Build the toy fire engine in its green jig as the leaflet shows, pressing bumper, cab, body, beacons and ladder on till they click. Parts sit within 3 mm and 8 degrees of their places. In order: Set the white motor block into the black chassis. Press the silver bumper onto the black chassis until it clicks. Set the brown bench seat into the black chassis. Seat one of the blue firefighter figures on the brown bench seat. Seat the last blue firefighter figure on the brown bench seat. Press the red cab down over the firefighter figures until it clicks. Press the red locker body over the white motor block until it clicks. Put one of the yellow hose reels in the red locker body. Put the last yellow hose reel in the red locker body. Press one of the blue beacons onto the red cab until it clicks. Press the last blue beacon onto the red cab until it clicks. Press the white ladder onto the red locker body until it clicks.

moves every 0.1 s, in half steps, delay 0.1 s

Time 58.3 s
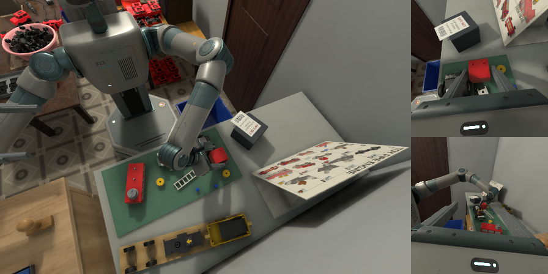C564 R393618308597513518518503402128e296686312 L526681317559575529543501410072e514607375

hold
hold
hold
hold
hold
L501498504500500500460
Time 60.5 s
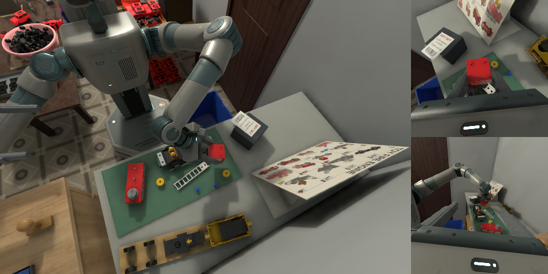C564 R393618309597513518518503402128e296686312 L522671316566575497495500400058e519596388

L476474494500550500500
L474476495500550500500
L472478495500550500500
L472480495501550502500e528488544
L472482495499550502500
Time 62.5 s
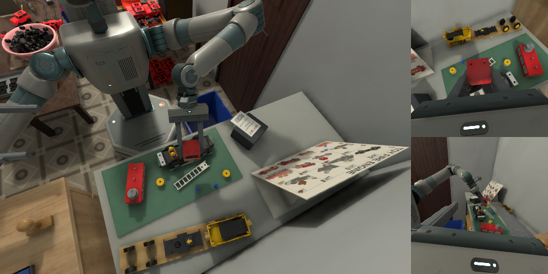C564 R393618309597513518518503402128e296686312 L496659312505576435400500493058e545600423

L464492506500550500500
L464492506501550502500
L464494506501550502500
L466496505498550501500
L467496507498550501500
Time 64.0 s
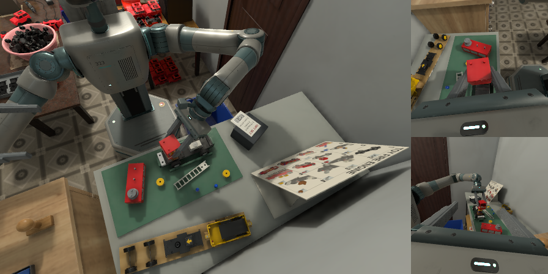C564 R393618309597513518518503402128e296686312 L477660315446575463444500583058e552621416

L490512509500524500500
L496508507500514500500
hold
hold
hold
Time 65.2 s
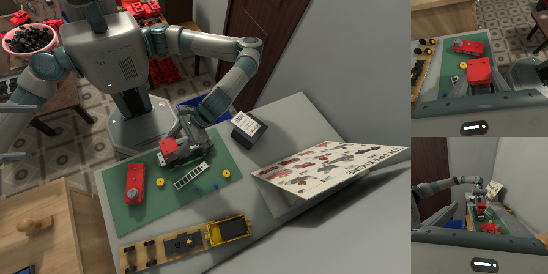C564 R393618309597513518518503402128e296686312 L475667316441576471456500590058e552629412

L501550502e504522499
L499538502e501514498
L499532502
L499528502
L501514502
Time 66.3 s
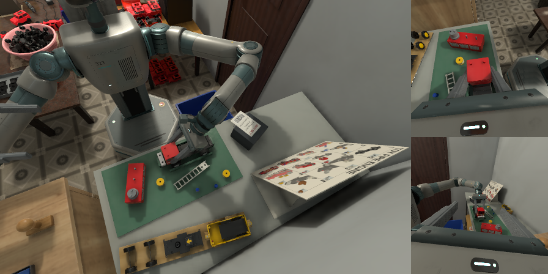C564 R393618309597513518518503402128e296686312 L475677316441575471456500590058e553633412

hold
hold
L498490501
L498470501500498500500
L496444499500492500500
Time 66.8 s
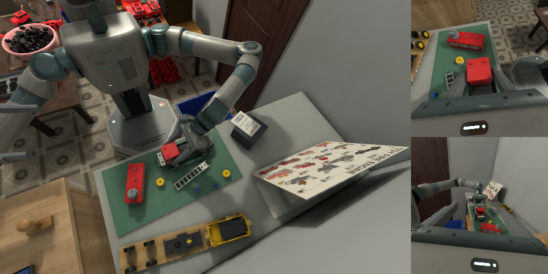C564 R393618309597513518518503402128e296686312 L475677316441575471456500590072e552633412

L488416493500480500500
L475402484500468500500
L465412476498458501500e475416499
L457436472498454501500
L452460469498452501500
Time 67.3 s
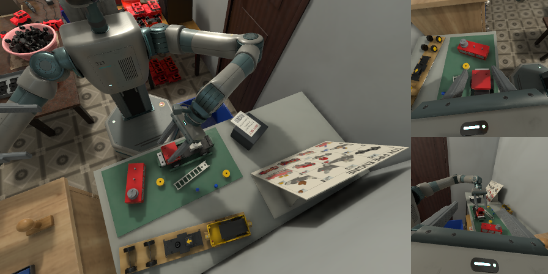C564 R393618309597513518518503402128e296686312 L471661313448576460440500580072e549618412

L450478468500452500500
L450492468500450500500
L450502468500450500500
L452510467498450501500
L452516467499450502500
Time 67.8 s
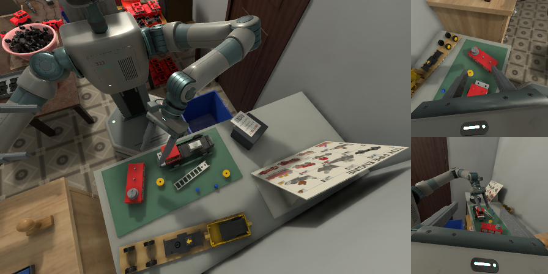C564 R393618309597513518518503402128e296686312 L461658306465576445416501554072e538601407

L452522467499450502500
L452528467499450502500
L454536467498450501500e404454429
L456540466498450501500
L460544467498450501500
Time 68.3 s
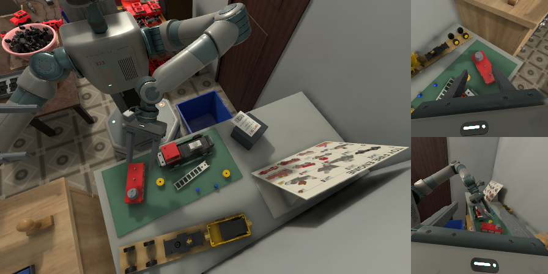C564 R393618308597513518518503402128e296686312 L452663299484575436403500525072e524592397

L465546470498454501500
L476544473500462500500
L484538479500472500500
L492524488500482500500
L497512497
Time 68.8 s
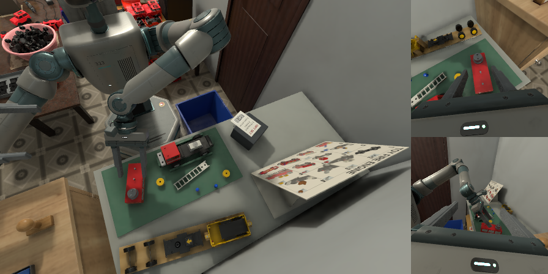C564 R393618308597513518518503402128e296686312 L445673292504575434400500493072e506591381

hold
hold
hold
L503514495e497508490
L503530489e495518483
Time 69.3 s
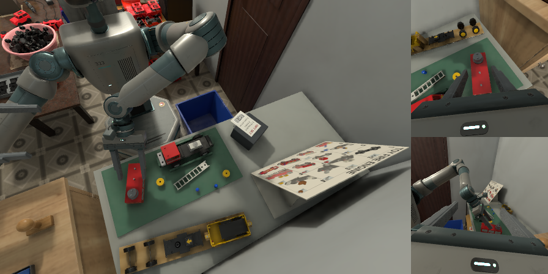C564 R393618309597513518518503402128e296686312 L444674291506575435400500491072e505591381

L504544482e495530474
L505548480e497536472
L504544482e497534474
L503532487498500501500
L500520494
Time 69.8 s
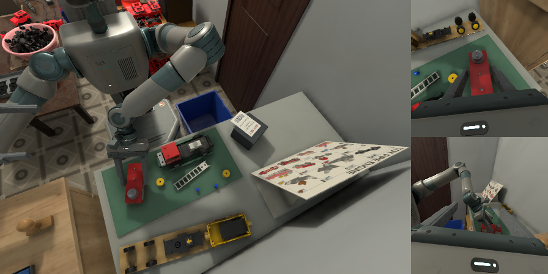C564 R393618308597513518518503402128e296686312 L445683287506575435400500491072e504596376

hold
hold
L501498502
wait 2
L501498502500500500460
L501498502500500500460
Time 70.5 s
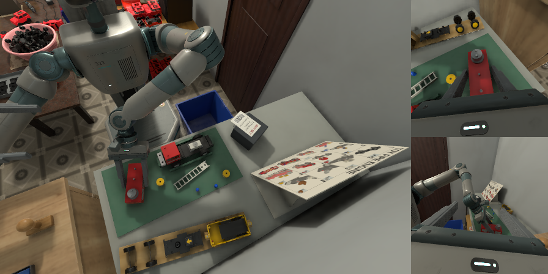C564 R393618309597513518518503402128e296686312 L445685287506575434400500491067e504598375

L501498502500500500460
L501498502500500500490
L501498502500500500490
L501498504500500500490
L503486503500496500500
L506462507500490500500
L515438510498480501500
L530420519498468501500e478448525
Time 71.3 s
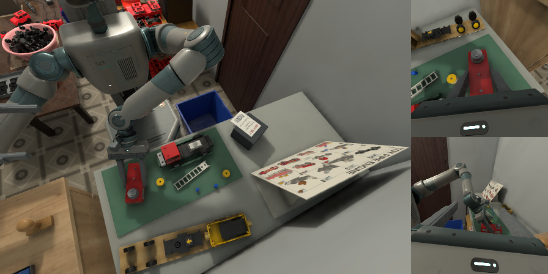C564 R393618308597513518518503402128e296686312 L445684287507575435401500489057e504597375

L542418526500458500500e472442528
L552422532500454500500e470442529
L556432537500452500500
L558438538500450500500
L558444540500450500500
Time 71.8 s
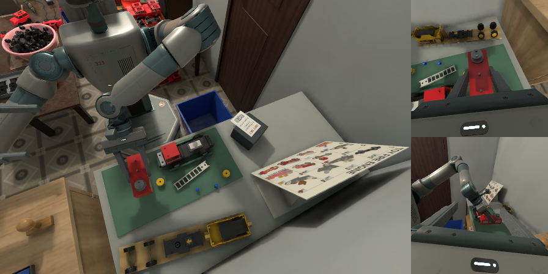C564 R393618309597513518518503402128e296686312 L454668291525575439407500462057e499585381

L559448542499450498500
L559452542499452498500
L560456544499452498500
L560458544500450500500e478474516
L560462544500450500500
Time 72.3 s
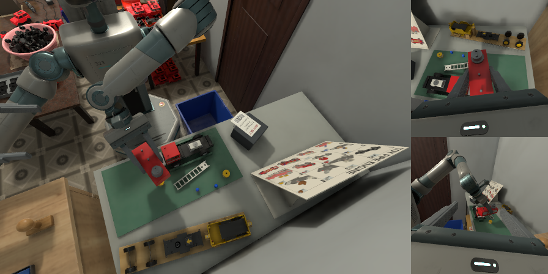C564 R393618309597513518518503402128e296686312 L467657300546575452428500430057e495577387

L558464545500450500500
L558466546500450500500
L558470546500450500500
L558474546502452499500
L556478547502452499500
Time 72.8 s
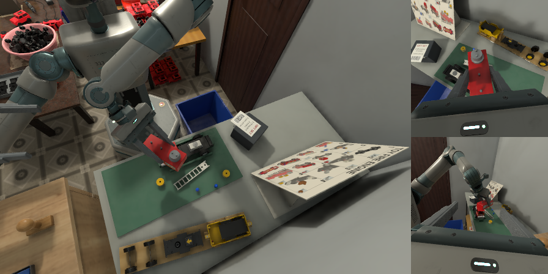C564 R393618308597513518518503402128e296686312 L478651308559575470455499411057e493574389

L556480547499452498500
L554482547499450498500
L554486546499450498500
L552492546500450500500
L551498544500452500500
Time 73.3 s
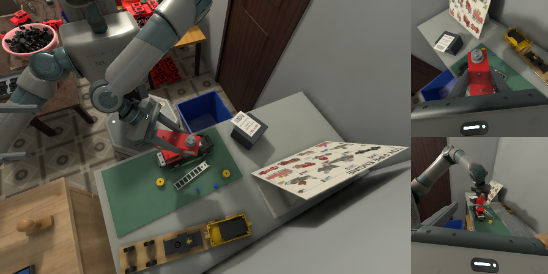C564 R393618309597513518518503402128e296686312 L490647318566575494492500400057e493573390

L549506545500452500500e504510491
L547514543500450500500e505514486
L544530542500450500500
L540548541500452500500
L532570533500458500500
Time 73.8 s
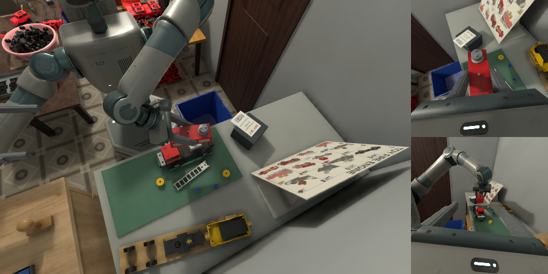C564 R393618309597513518518503402128e296686312 L500650327563575518527500404057e495576388

L521588523499468498500
L510588514
L502574508500492500500
L501550504
L501526504
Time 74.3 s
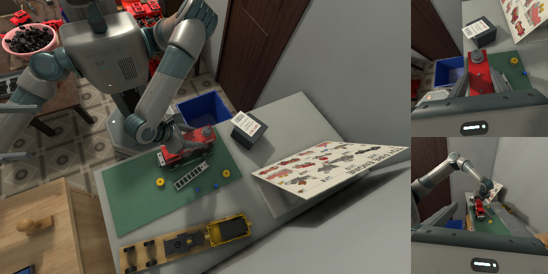C564 R393618308597513518518503402128e296686312 L503666330560575529543500410057e497583383

L501510504500500500500
hold
hold
hold
L498502501
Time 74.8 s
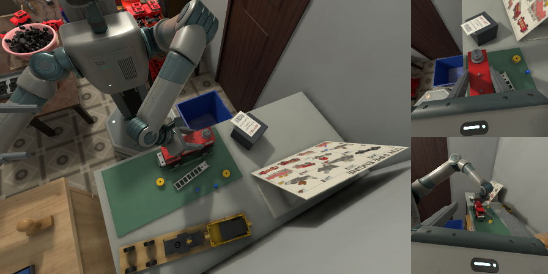C564 R393618309597513518518503402128e296686312 L503669330560575529544500410057e498584381

L498508499
L498522499
L498532501
L499536502501500502500
L501532502
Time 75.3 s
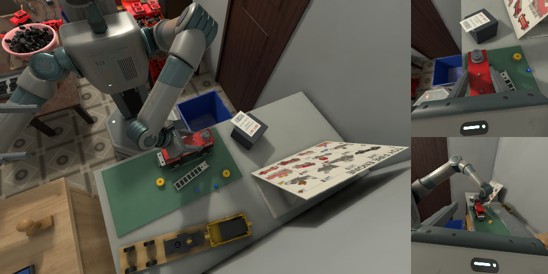C564 R393618308597513518518503402128e296686312 L503674330560575529544500410057e498587379

L501530504
L503528503
L501516504
L499502502
hold
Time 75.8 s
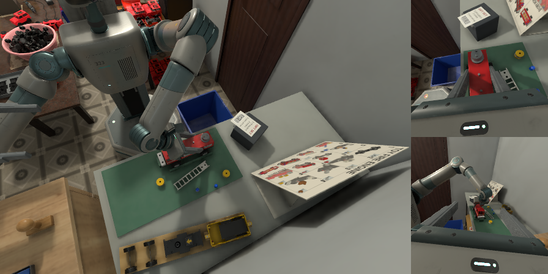C564 R393618309597513518518503402128e296686312 L503677330559575529544500410057e499589378

hold
hold
hold
L501500502500500500510
hold
L501498502
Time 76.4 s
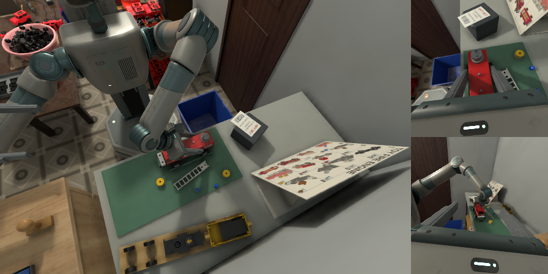C564 R393618309597513518518503402128e296686312 L503677330559575529544500410067e498589378

L501492502
L498472501500504500500
L493448496500510500500
L475426484500522500500
L454418469500534500500
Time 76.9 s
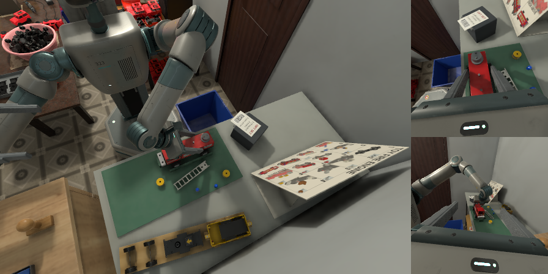C564 R393618308597513518518503402128e296686312 L502671329561575526539500408067e497585380

L439428457500542500500
L428444449498546501500
L425462444498548501500e451482495
L422476442500550500500
L420486441500550500500
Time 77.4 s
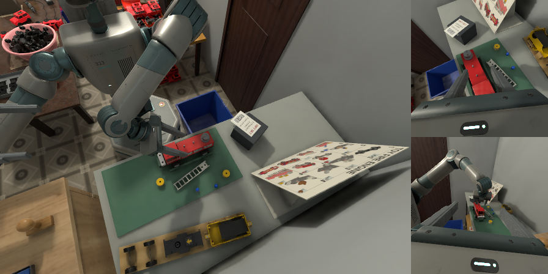C564 R393618309597513518518503402128e296686312 L487660318566575505508500400067e488580381

L420496441500550500500
L422504440498550501500
L421512438498550501500
L425520437498550501500
L431532438500548500500
